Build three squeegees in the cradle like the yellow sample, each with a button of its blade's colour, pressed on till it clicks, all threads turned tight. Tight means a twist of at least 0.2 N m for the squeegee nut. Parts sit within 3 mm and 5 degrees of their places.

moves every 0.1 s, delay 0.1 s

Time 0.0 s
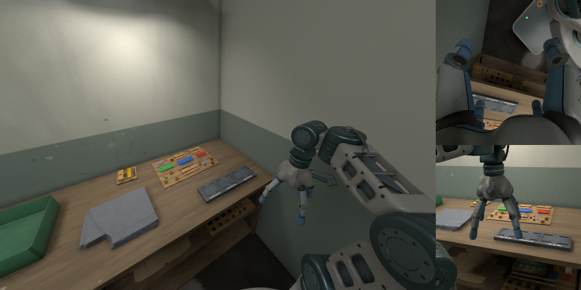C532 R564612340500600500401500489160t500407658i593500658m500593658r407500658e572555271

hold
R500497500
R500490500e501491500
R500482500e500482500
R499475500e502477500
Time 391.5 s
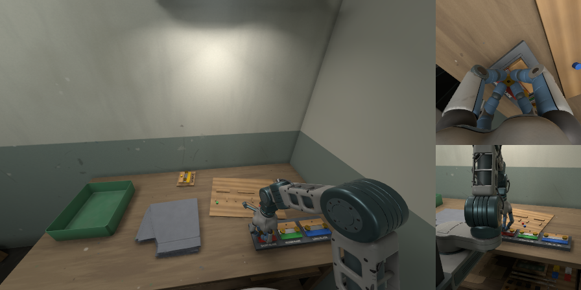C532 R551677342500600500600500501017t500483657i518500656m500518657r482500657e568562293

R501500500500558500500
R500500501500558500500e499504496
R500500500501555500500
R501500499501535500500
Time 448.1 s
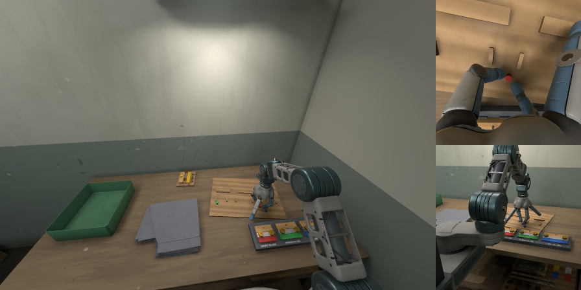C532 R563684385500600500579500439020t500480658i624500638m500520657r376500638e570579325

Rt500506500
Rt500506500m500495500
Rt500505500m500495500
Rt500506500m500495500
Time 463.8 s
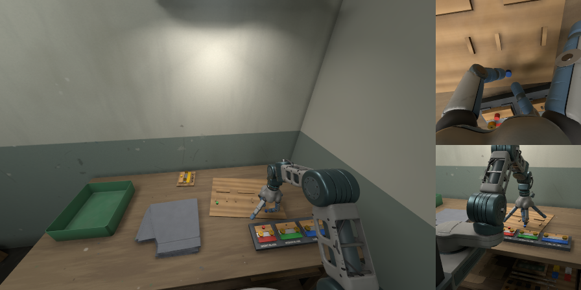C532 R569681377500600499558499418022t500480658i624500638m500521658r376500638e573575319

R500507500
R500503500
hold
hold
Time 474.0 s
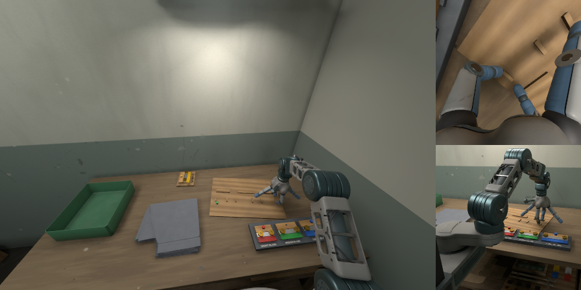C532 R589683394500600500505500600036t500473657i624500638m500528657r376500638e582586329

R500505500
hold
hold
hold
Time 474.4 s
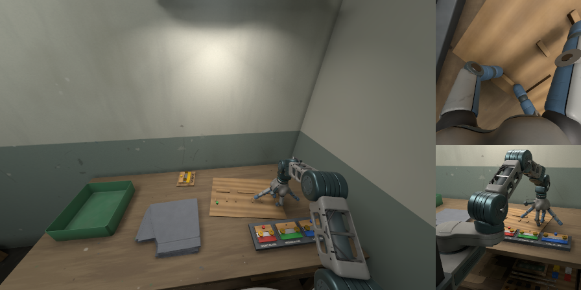C532 R589685394500600500505500600036t500473657i624500638m500528657r376500638e582587330

R501499502
R501500506500499500500
R500500508500498500500
R500500510500498500500
R500500516500497499500
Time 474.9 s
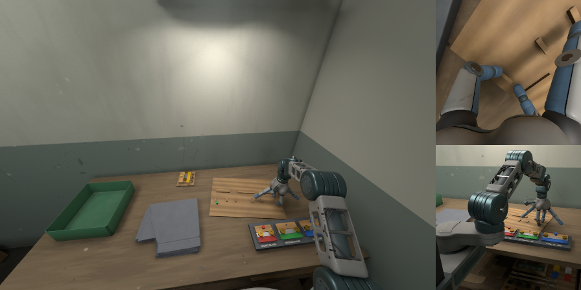C532 R589685396500600500503500600038t500471658i624500638m500528657r376500638e582588332

R501501521500496499500t500503499
R500501524500495500500
R501500524500495500500t500503499e498516518
R501500524501494500500t500503500e498516517
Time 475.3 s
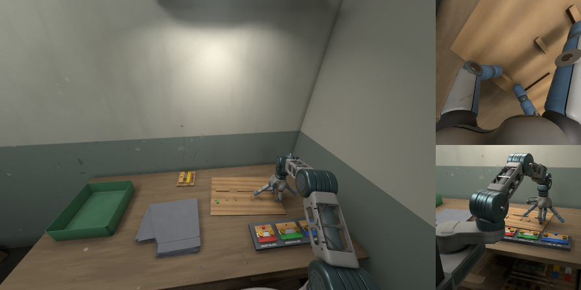C532 R589685405500600499497501600038t500471658i624500638m500528657r376500638e581594340

R500500524501494500500t500504500e497514518
R500500523500495500500e496514518
R501501524500495500500e496516518
R501501524501495500500t500502499e496517517
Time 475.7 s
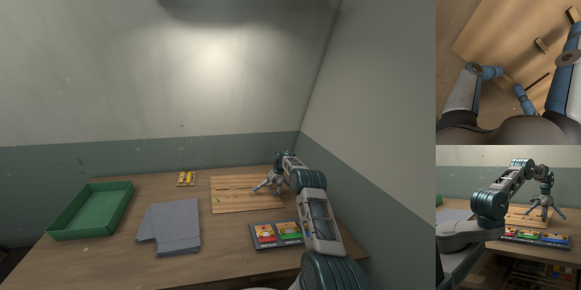C532 R590685415500600499489501599035t500473658i624500638m500528657r376500638e580600348

R501501524501496499500
R501501524500497499500
R500499522t500501499
R500492511
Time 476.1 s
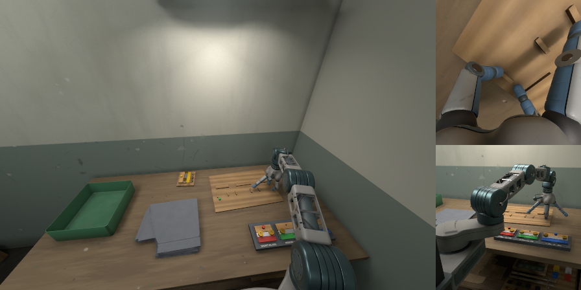C532 R590685425500600499484501599035t500473657i624500638m500528657r376500638e577608356

R500485500
R501480496t500499500
R501481498
R500488499
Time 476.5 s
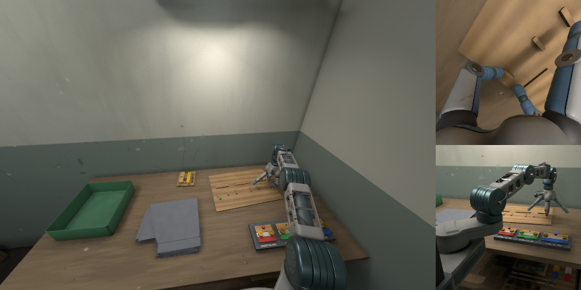C532 R590679426500600500484500599035t500474657i624500638m500528657r376500638e577604355

hold
hold
hold
hold
R494492499500501500500t500504500m500495500
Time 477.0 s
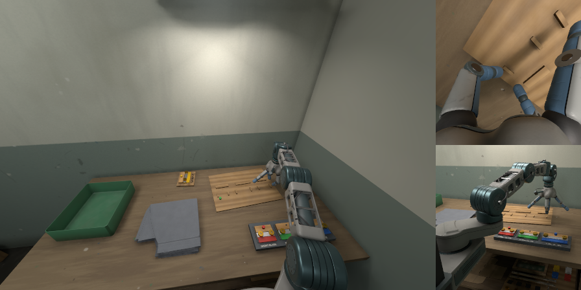C532 R590677425500600500484500599035t500473657i624500638m500528657r376500638e577603355

R487485496500502500500
R472486491500505500500m500495500e491483488
R458493486500508500500m500498500e486481485
R449497484500510500500t500506497i499500501m500489495r501500501e482483483
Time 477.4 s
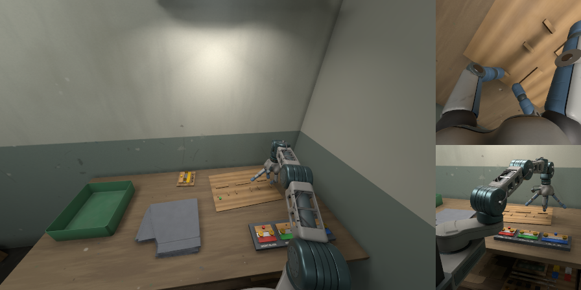C532 R585672424500600500488500599028t500477657i624500638m500523657r376500638e575599353

R446499484500510501500t500503500i500500499m500498500r501500500
R446500483500510501500t500506497i499500501m500489495r501500501
R446500483500510501500t500512494i496500504m500480489r505500504
R446500483500510500500t500501500i501500500m500498499r499500500
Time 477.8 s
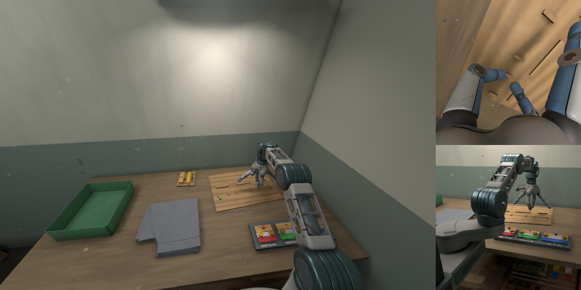C532 R559672416500600500504500600014t500482655i623500639m500515654r377500639e563590345

R447500484499510500500t500504499i497500503m500494497r504500503
R446500484499510501500t500492505i503500497m500515508r497500497e477495494
R446500483500510501500i502500498e477497493
R447500483500510500500e476498492
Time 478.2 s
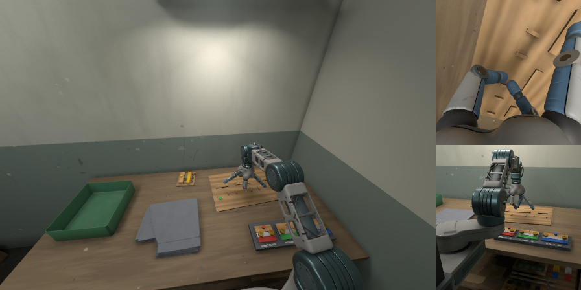C532 R536672409500600500519500598010t500484655i622500640m500513654r378500640e553587341

R447501484500509500500m500505502
R448503484500509501500
R452504485500508501500
R463507488
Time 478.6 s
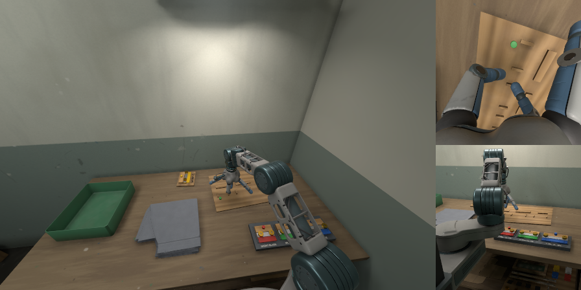C532 R514673402500600500533500594021t500480657i624500638m500520657r376500638e542586340

R475509492500501500500
R488507496
R496502499
hold
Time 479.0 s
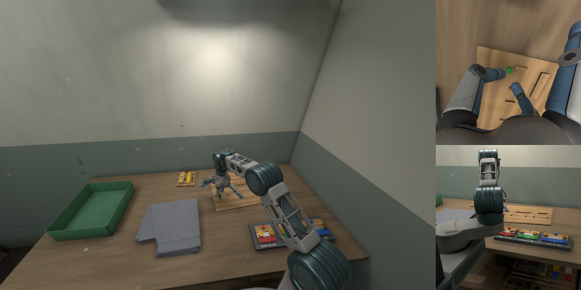C532 R504676399500600500535500594021t500480657i624500638m500521657r376500638e538587340

hold
hold
R500507501
R500514501
